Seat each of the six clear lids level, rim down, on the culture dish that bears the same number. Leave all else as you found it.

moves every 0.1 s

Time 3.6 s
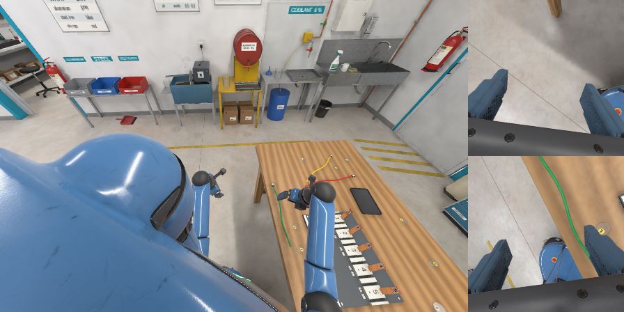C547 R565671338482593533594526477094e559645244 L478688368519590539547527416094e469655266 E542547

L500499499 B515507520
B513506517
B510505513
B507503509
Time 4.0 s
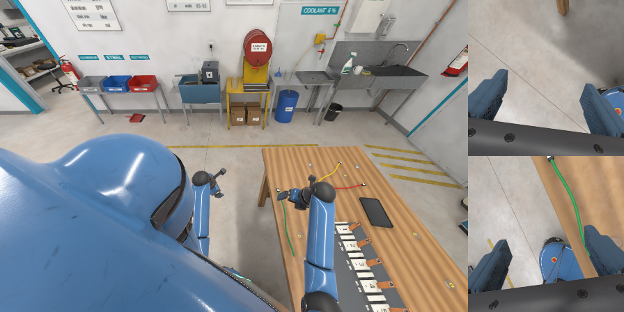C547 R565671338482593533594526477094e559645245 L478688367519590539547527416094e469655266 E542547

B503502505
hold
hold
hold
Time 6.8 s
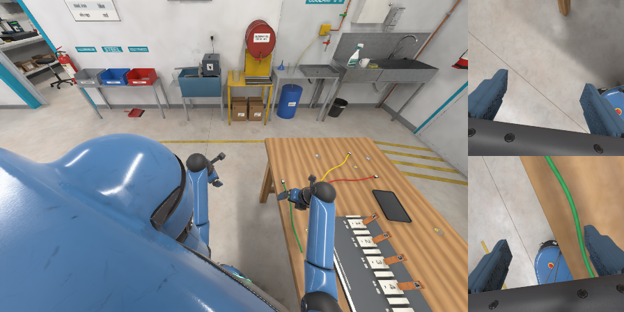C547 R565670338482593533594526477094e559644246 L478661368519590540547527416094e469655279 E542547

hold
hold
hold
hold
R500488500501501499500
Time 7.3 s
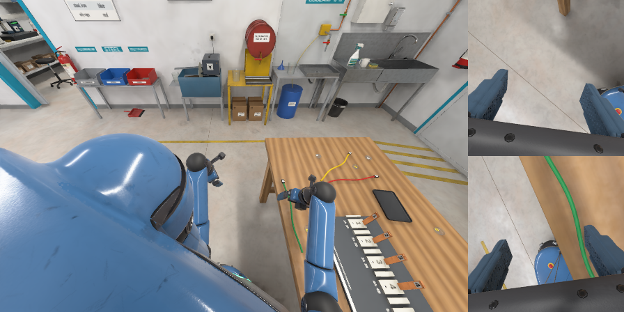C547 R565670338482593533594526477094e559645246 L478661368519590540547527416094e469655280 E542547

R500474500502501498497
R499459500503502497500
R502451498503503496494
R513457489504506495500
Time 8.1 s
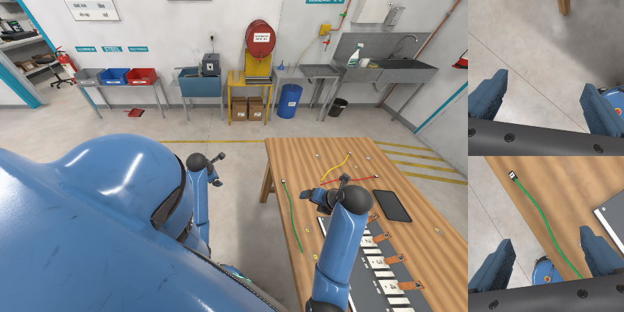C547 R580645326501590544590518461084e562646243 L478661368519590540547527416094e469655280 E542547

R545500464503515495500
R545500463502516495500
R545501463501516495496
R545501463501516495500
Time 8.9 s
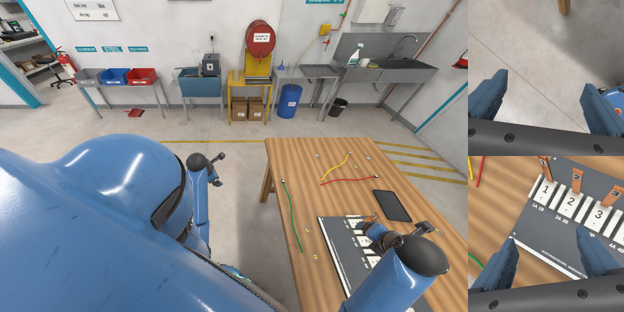C547 R622645291537584539561510421075e565651225 L478661368519590540547527416094e469655280 E542547

R545500463500517495500
R545500462500517495500
R545500462500517495496
R546500462499517495500
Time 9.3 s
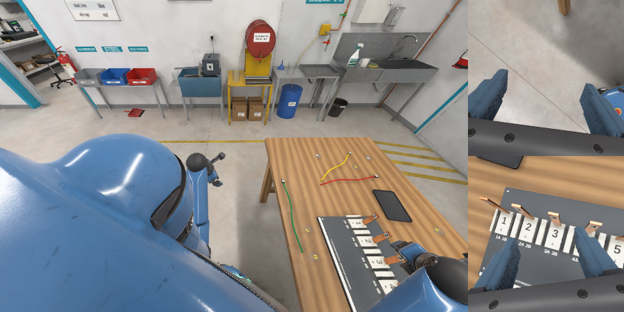C547 R642644275551581528540507408071e567652221 L478661368519590540547527416094e469655280 E542547

R546500462499516496500
R545500462499515496500
R545500462499515496495
R545500463499515496500
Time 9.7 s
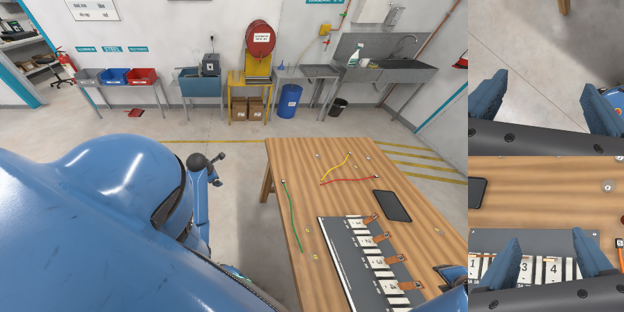C547 R659644260559579516521505402066e573651219 L478661368519590540547527416094e469655280 E542547

R545499462499514496500
R544500462499513496500
R544500463498513497496
R544500463498512497500
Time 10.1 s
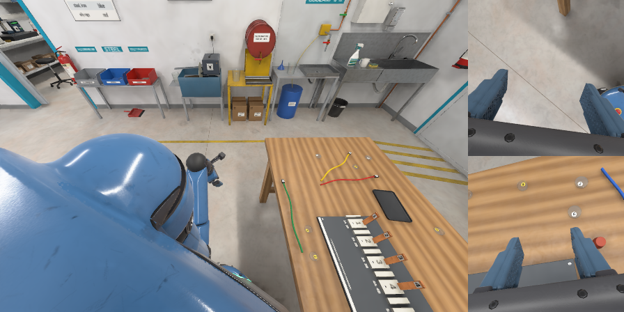C547 R681644242565576501499502400062e582648218 L478661368519590540547527416094e469655280 E542547

R545499463499511497500
R544499463499510497500
R544500463499510498496
R544501463499509498500
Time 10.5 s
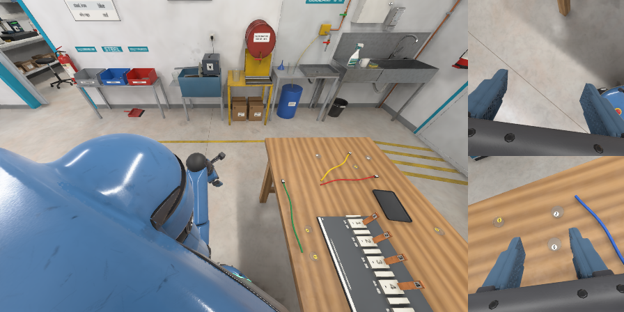C547 R701644226567574490483501401058e593643216 L478661368519590540547527416094e469655280 E542547

R541504465498508498497
R530521474499507498500
R517540485499504498500
R507551494
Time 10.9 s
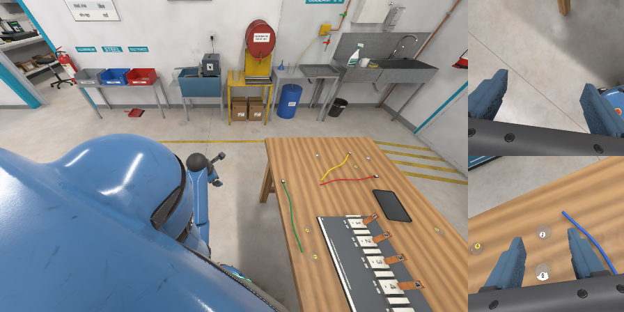C547 R712656216567572483475500403055e599640214 L478661368519590540547527416094e468655280 E542547

R502551499499501499497
R499543500500501499500
R499531501
R499517500
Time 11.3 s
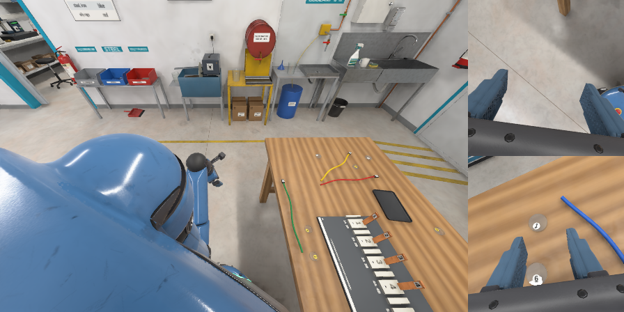C547 R712673216568572482474500403052e595643213 L478661368519590540547527416094e469655280 E542547

hold
R500500500
hold
R501501500
R507504500
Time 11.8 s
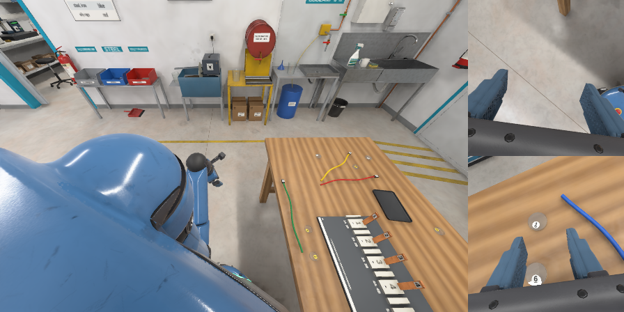C547 R713674216568571482474500403052e595643213 L478661368519590540547527416094e469655280 E542547

R515509501
R523514502
R528517502
R524515501
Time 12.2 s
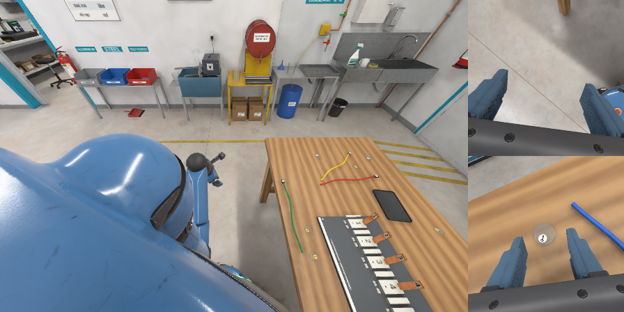C547 R723680217568572482474500403052e603637214 L478661368519590540547527416094e468655280 E542547

R517510501
R508505500
hold
hold
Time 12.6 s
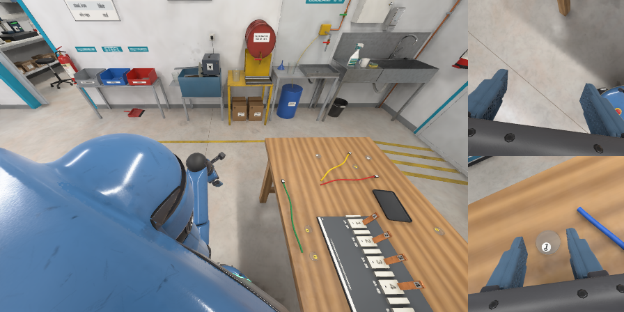C547 R726682217568571482474500403052e608633214 L478661368519590540547527416094e468655280 E542547

hold
R509507498
R515514496
R511515497
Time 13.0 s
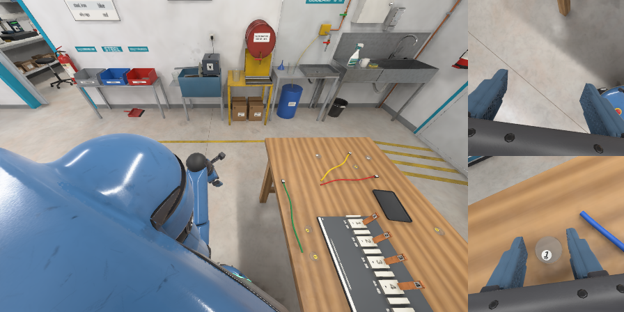C547 R730686216568571482474500403052e612630214 L478661368519590540547527416094e469655280 E542547

R504514499
R500507500
hold
R499500501
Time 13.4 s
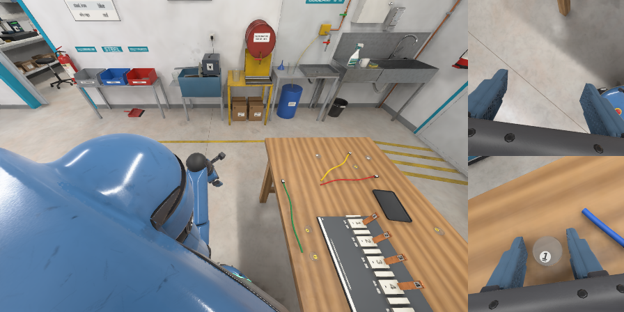C547 R731689216568571482474500403052e614628215 L478661368519590540547527416094e469655280 E542547

R500500501500500500483
hold
hold
hold
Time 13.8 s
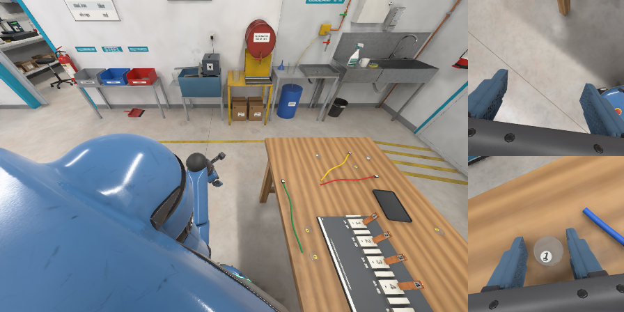C547 R730689216568571482474500403051e614627215 L478661368519590540547527416094e468655280 E542547

hold
hold
hold
hold
R500488499
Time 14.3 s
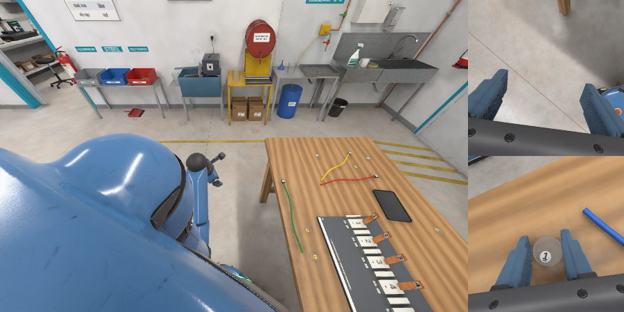C547 R731689216568571482474500403038e614627215 L478661368519590540547527416094e469655280 E542547

R500474499
R499461500500502500500
R500452500
R500447500500502500500
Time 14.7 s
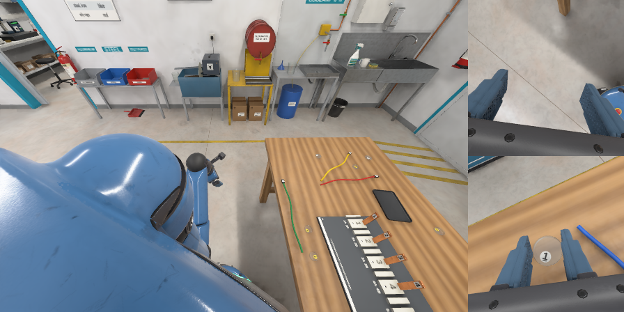C547 R731670216568571481473500404038e612630215 L478661368519590540547527416094e469655280 E542547

R500446500500503500500
R498447502
R494451506
R482467518
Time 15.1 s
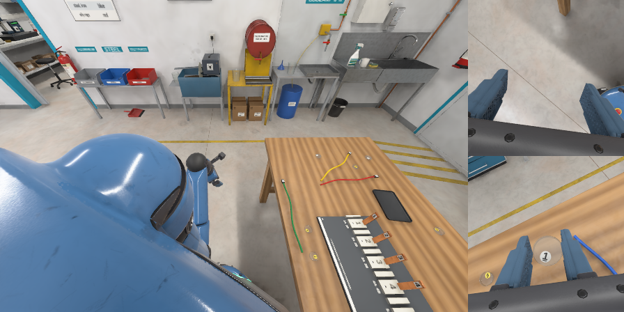C547 R728648218567571480470501404038e613628216 L478661368519590540547527416094e468655280 E542547

R469485531500498501500
R462496538499496500500
R461499539499495500500
R462501539500494500500
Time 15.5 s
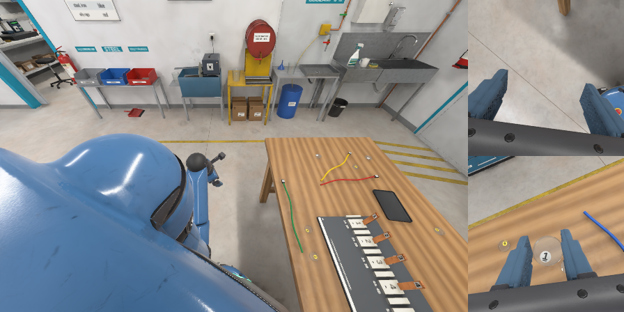C547 R712646234569571483477500403038e604636221 L478661368519590540547527416094e469655280 E542547

R462501538500494501500
R462501538500494501500
R462501539500494500500
R462501539500493500500
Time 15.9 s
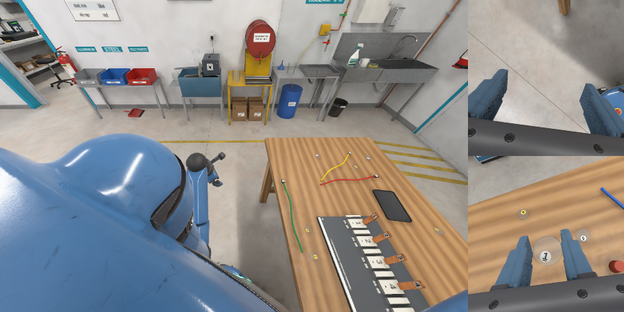C547 R697646249569571489485500401038e592642225 L478661368519590540547527416094e468655280 E542547

R461500539500492500500
R461500538500492500500
R460501537500493501500
R458501535500493501500
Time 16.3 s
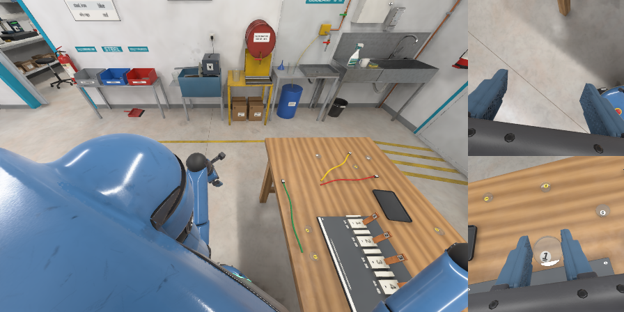C547 R677646268570571498497500400038e582646228 L478661368519590540547527416094e469655280 E542547

R456501532500492500500
R453501528500492500500
R452500524500492500500
R450500520500492501500
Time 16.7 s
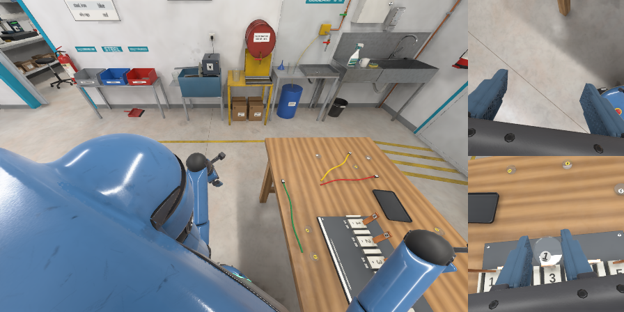C547 R656646280570571507510499400038e572649228 L478661368519590540547527416094e469655280 E542547

R449500517501493501500
R448501513501493500500
R447501509500492500500
R447500505500492500500
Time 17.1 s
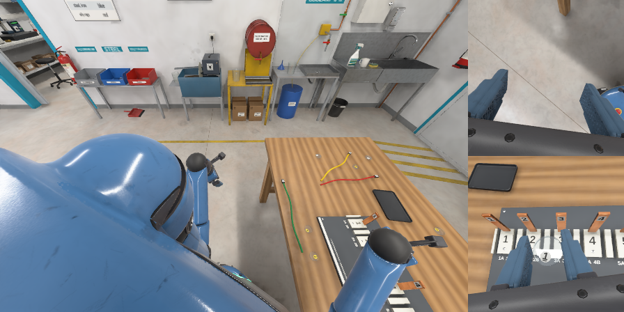C547 R632646285569571515521500402038e561653222 L478661368519590540547527416094e469655280 E542547

R446500502500492501500
R446501499500492501500
R446501497499491500500
R447500497500490500500
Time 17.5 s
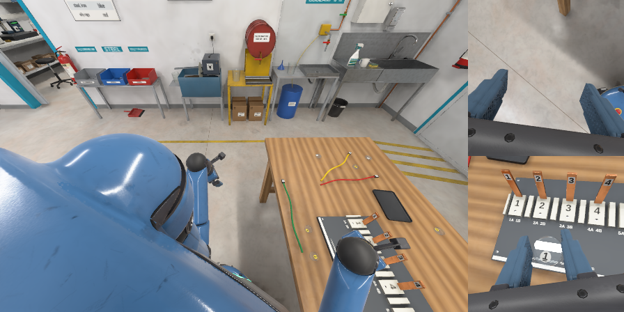C547 R611646284567571523532500405038e552655212 L478661368519590540547527416094e469655280 E542547

R446501497500489501500
R446501497500488501500
R447503497500488500500
R453512498500489500500
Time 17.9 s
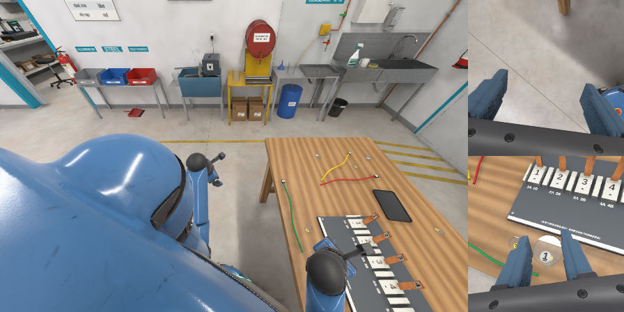C547 R585647283561571535550500413038e550655201 L478661368519590540547527416094e469655280 E542547

R462525498499490501500
R479539499500495501500
R493550500500500501500
R499554500500502501500
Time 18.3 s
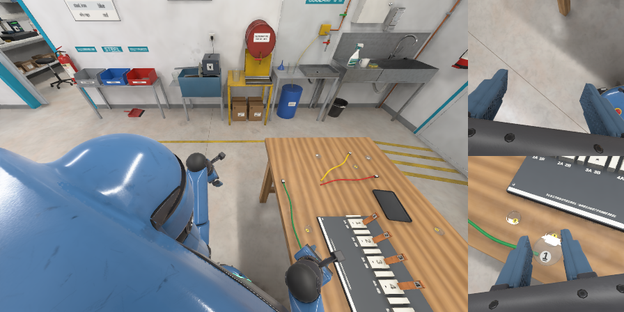C547 R577665282559571538554500416038e552654188 L478661368519590540547527416094e469655280 E542547

R500551500
R500541500500501500500
R500529500
R499515500
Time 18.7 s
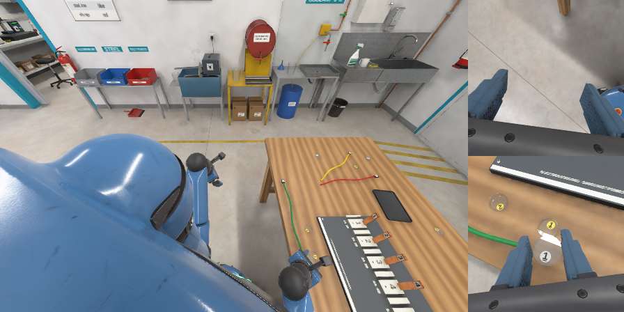C547 R577680282560571537553500415038e553652183 L478661368519590540547527416094e469655280 E542547

hold
R500500499
hold
R502500501
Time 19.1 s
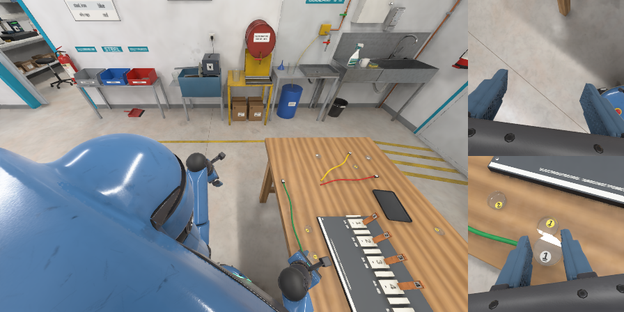C547 R577681282559572537553500415038e553652182 L478661368519590540547527416094e469655280 E542547

R510501505
R519503510500501500500
R521506511
R519508510
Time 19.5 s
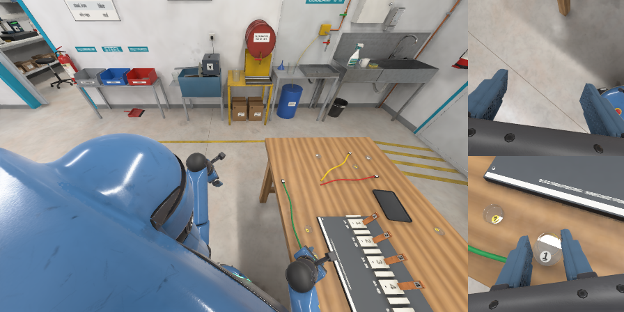C547 R584683286560572536552500414038e550653185 L478661368519590540547527416094e469655280 E542547

R511509505
R503508501
R499507500
R499506500
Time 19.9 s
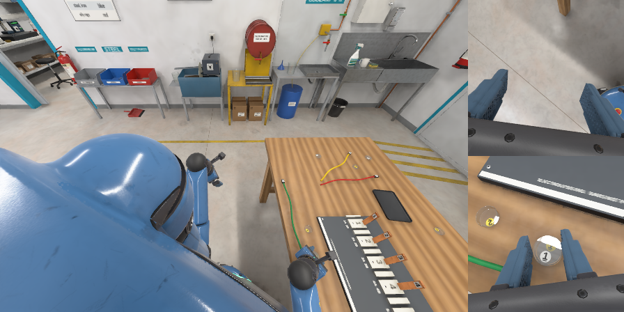C547 R586687287560572536552500415038e549653186 L478661368519590540547527416094e469655280 E542547

R500504500
hold
hold
R500500499500500500514
hold
